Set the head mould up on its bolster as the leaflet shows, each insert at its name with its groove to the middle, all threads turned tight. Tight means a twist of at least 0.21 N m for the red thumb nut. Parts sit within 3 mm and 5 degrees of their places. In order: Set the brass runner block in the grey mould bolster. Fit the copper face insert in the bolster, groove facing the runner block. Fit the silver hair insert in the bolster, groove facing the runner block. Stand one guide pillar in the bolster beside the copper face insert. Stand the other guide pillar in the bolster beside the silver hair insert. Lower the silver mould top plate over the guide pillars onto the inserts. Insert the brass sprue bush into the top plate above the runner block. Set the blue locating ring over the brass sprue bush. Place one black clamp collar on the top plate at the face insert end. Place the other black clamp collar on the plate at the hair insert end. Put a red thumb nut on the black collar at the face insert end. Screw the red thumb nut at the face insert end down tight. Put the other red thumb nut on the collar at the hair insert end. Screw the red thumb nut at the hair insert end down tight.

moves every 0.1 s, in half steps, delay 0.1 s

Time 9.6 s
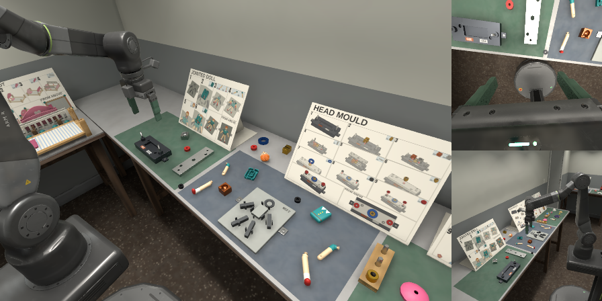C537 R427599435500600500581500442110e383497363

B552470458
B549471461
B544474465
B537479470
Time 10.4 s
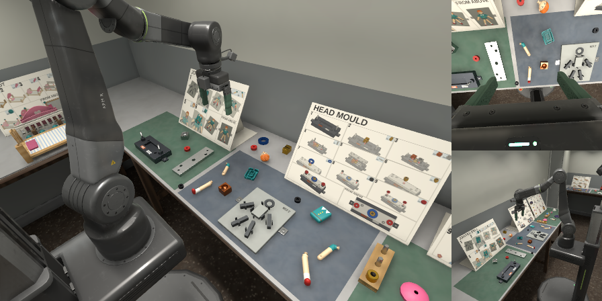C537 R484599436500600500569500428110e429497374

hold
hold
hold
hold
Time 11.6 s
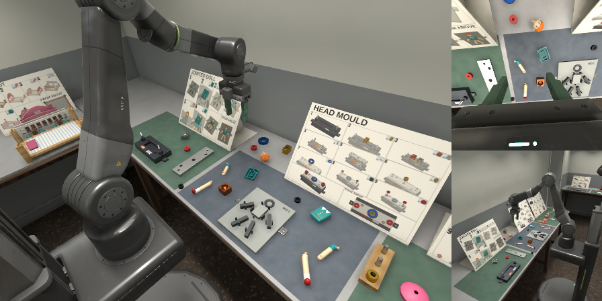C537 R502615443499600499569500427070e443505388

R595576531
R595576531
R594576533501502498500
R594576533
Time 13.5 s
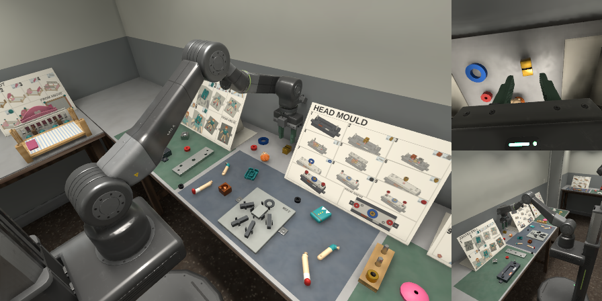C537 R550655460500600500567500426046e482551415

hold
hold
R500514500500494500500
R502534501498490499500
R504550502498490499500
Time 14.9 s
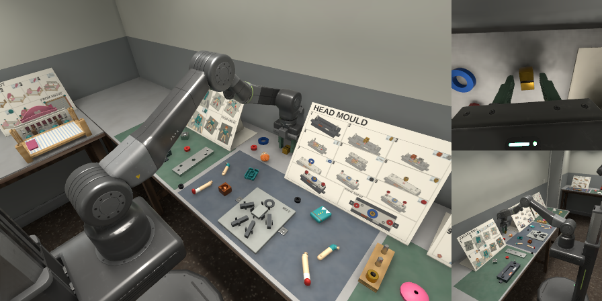C537 R550668461500600500573500431046e485559418

hold
hold
R499498497500500500468
hold
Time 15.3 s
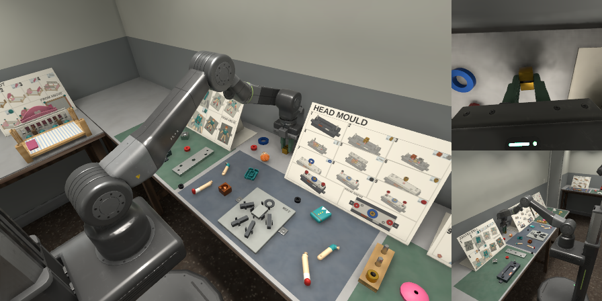C537 R550668461500600500573500431024e485559418

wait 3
R494484499
R485466499
R463442496
R441424495
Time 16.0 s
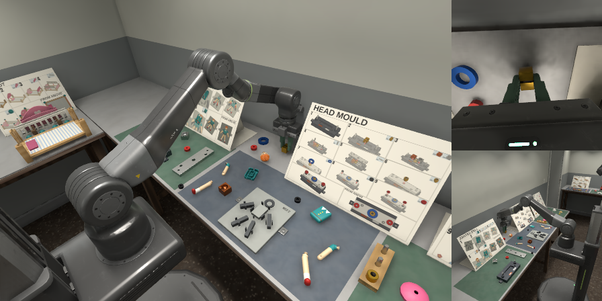C537 R549665460500600500573500431024e484556417

R421418495
R408428498
R394452502
R384476507500502500500
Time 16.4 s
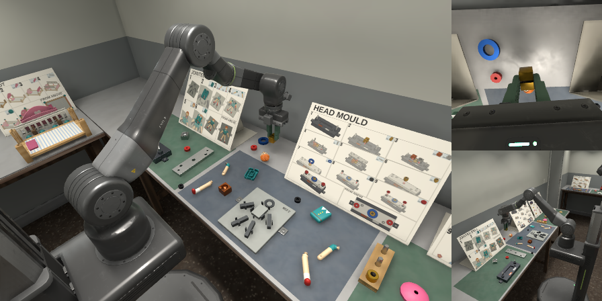C537 R533649460500600500573500431024e472537414

R379492514
R375500516
R373504515
R373504515
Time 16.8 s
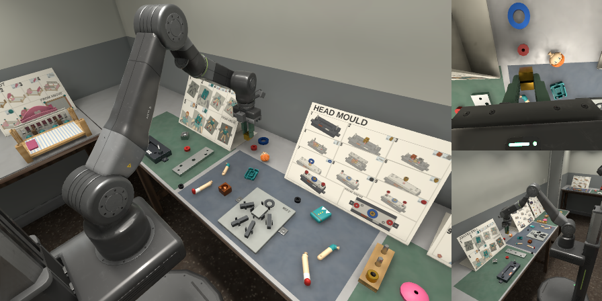C537 R506647463501600500572499431024e456526414

R376504514501502503500
R376504514
R375504516
R374504518
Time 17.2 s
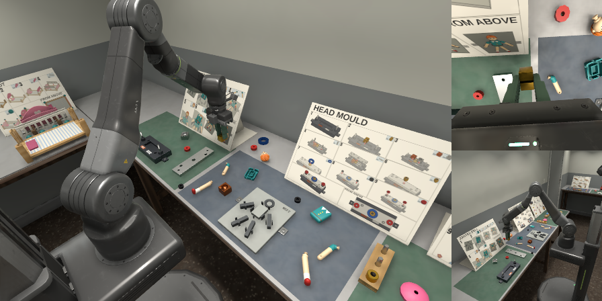C537 R478648466500600500571500430024e441521416

R375506521500502500500
R378508522
R377510524
R378510527499502502500
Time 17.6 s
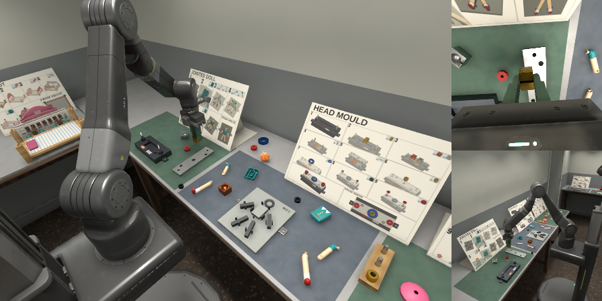C537 R450650471501600500571499429024e426520418

R379510525
R379510525502502501500
R378512527502502501500
R379512525
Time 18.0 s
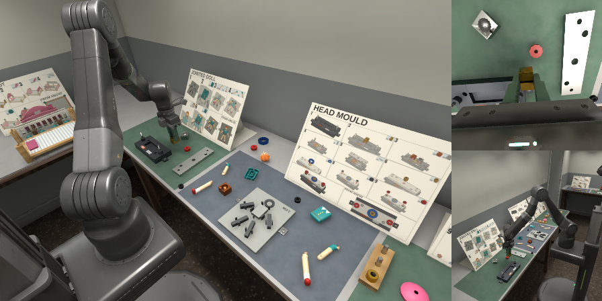C537 R423653477501600499570499428024e410522421

R389514524501502503500
R408516518
R440516513
R469514506500500500500
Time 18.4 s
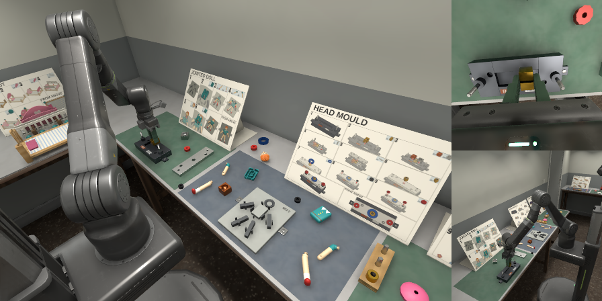C537 R399657483500600499569500427024e396527424

R488506500
R496500500
hold
R501498498
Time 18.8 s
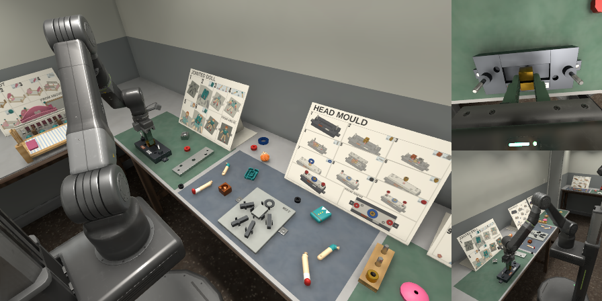C537 R394659484500600499569500427024e394529425

hold
hold
R501498498
hold
R504498497
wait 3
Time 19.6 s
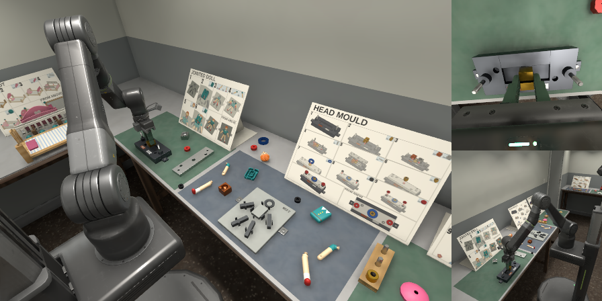C537 R395660484500600499569500427024e394529425

R499500497
R497504496
R497506496
R497506496
R499506497
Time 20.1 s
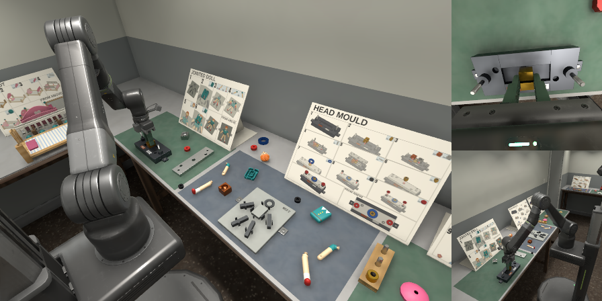C537 R394661483500600499569499427024e393530426

R501506498
R501506498
R501508498
R501508498
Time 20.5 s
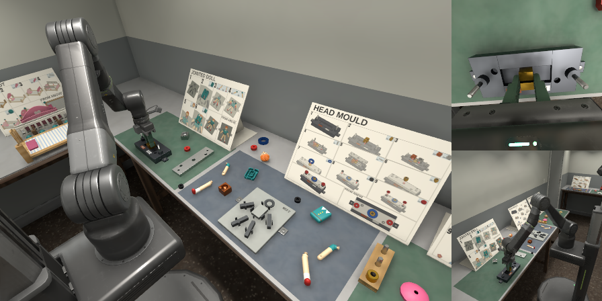C537 R394663483500600499569500427024e393531427

R501506498
R501504498
hold
hold
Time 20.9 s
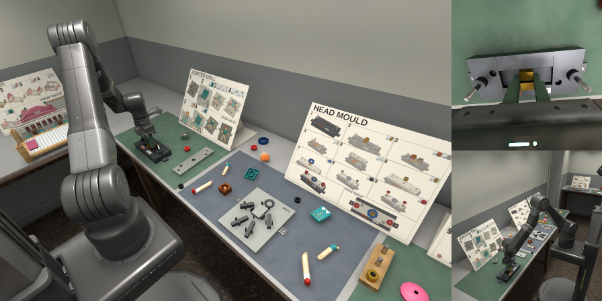C537 R394664483500600499569500427024e393532428

R501498498
hold
hold
hold
R501498498500500500512
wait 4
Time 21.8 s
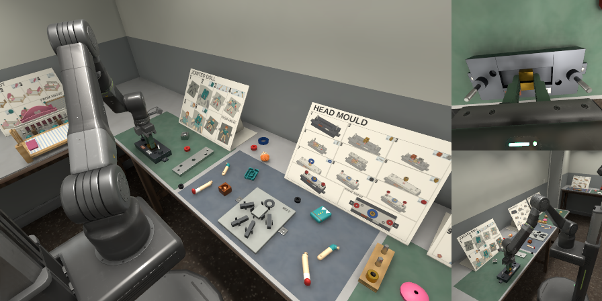C537 R394664483500600499569500427031e393532428

hold
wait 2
R503486495
R508470490502502501522
R521446477
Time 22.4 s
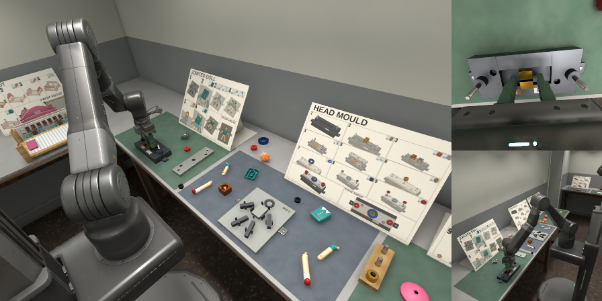C537 R395661483500600500568500427036e394529426

R538428464
R557430447
R570446434498504499500
R579468422498506499500
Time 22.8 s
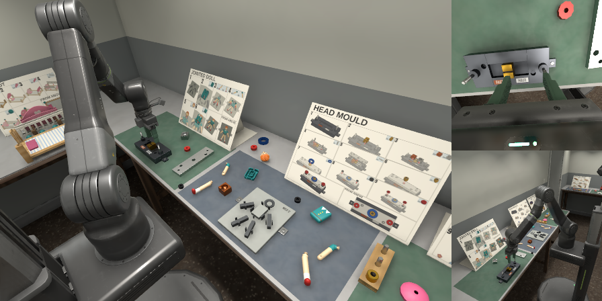C537 R404649474499600500568501427058e399519417

R585486414500506500500
R590494410500506500500
R590498410499506497500
R590500410499504497500
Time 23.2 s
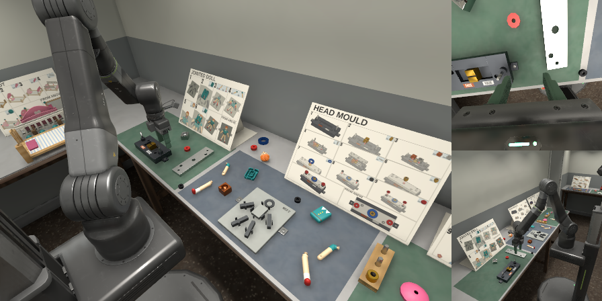C537 R424645455499600500564501423058e410510406

R589500412500504500500
R593504417500504500500
R597510418
R599514422
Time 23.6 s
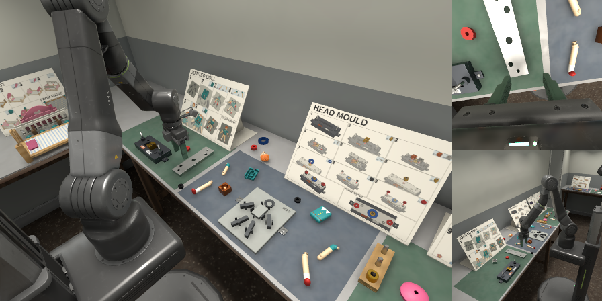C537 R444646436499600500562501421058e421506399

R600518425
R602520426
R601520428
R594520433
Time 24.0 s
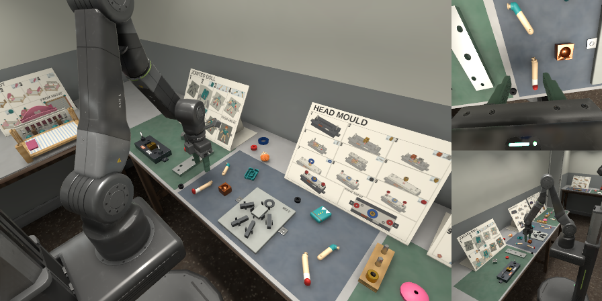C537 R466650420499600500562501421058e436507396

R583520440
R557518458
R532514479
R514508492
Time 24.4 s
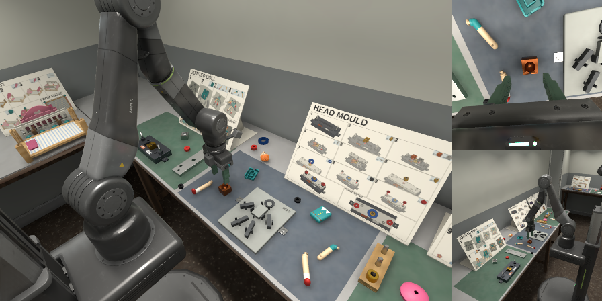C537 R481655408499600500562501421058e450510394

R506504497
hold
hold
hold
hold
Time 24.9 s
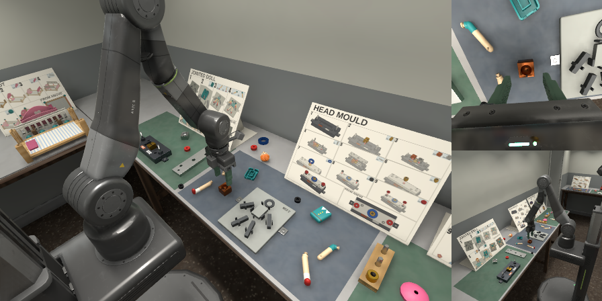C537 R483656408500600500562500422058e452511394

R498498499
R497498501
hold
R498500499
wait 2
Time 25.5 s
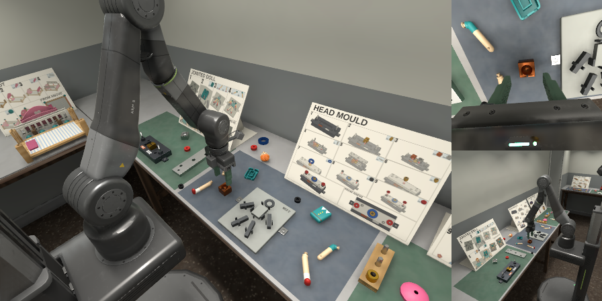C537 R483656408500600500562500422058e452511394

R498514499
R498532499
R498546499501500498500
R499552497501498498500
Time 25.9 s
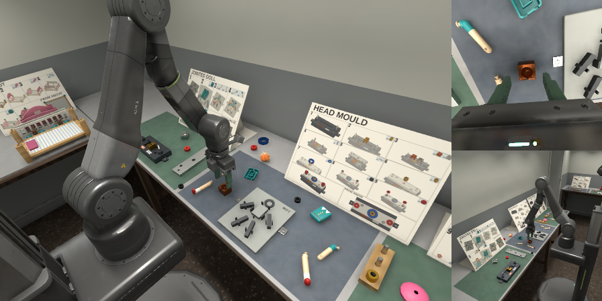C537 R483660408500600500562500422058e454513397

R499540497
R500522500
R498508499
hold
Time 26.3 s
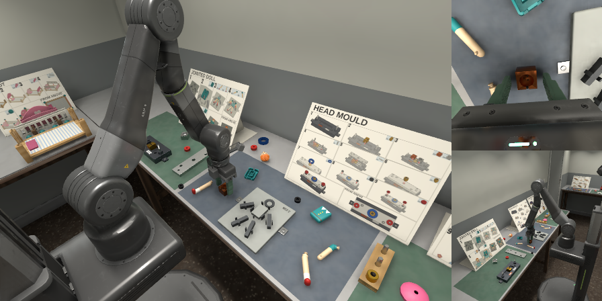C537 R483668408500600500563500422058e459520404

hold
R500498500500500500460
R500498500500500500460
R498498499500500500460
R499498497500500500460
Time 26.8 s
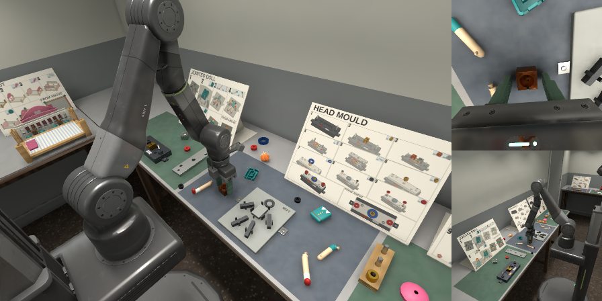C537 R483668408500600500563500422036e459520404

R499500497500500500490
R498500499500500500490
R498500499500500500490
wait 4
R496486503500498500500
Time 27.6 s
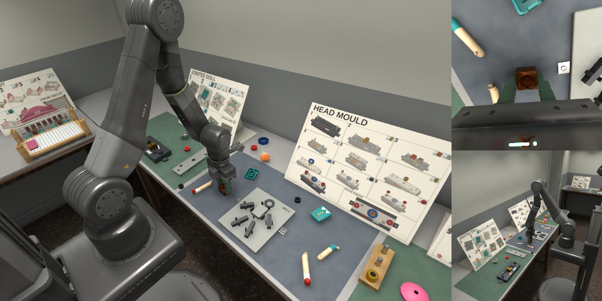C537 R483668408500600500563500422036e459520404

R492468511500494500500
R483442527500482500500
R471424545500472500500
R455430562500464500500
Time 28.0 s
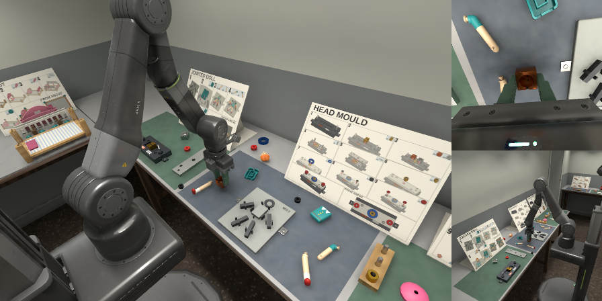C537 R480659413500600500570500429036e453515401

R437448573500458500500
R423470579500456500500
R412486582502458501500
R409496583502458501500
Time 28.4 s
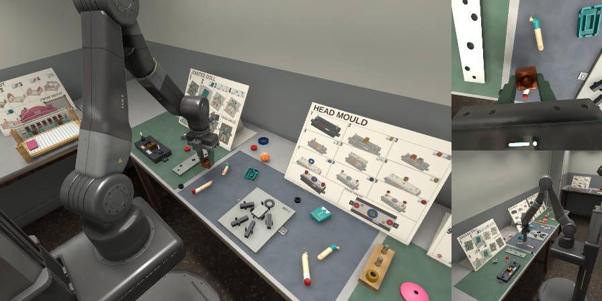C537 R465650429501600500589499454036e437508399

R408500584502458501500
R407500583500458500500
R405500582500458500500
R408500582501458503500
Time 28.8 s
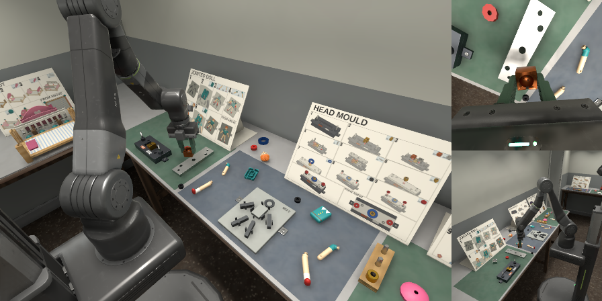C537 R445649448501600500599499485036e424510406

R408500582501458503500
R408498584502458501500
R407498583502458501500
R406500581500456500500
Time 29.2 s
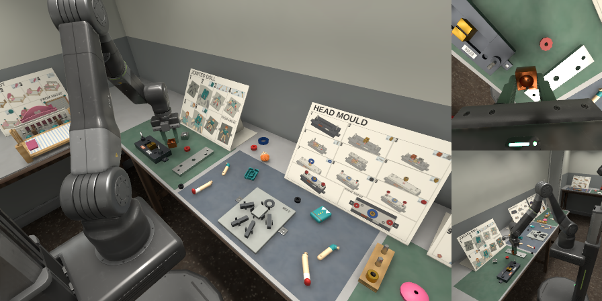C537 R424650467500600500599500517036e412515413

R406502576500456500500
R401508569502454501500
R398514558502452501500
R409524541502456501500
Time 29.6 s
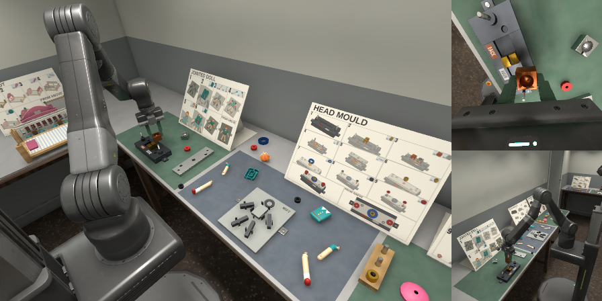C537 R402651484501600500586500550036e400523420

R429532530502466501500
R457528515499480502500
R484522505499490502500
R496512500
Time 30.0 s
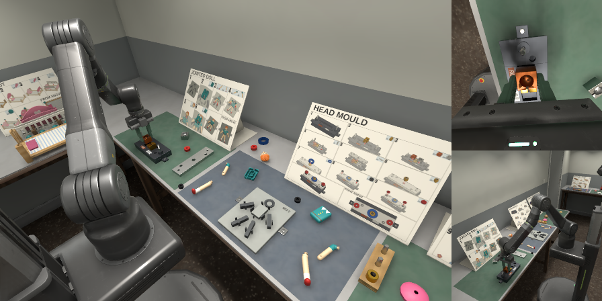C537 R388658490500600499573500568036e391531426

hold
hold
R501498498
hold
hold
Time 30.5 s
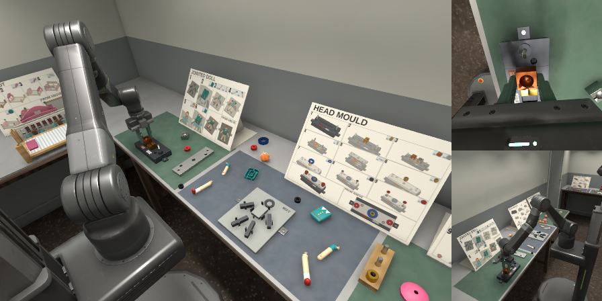C537 R388659490500600500573500569036e390532427

hold
hold
R502496496
hold
hold
R501496498
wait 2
R502500496
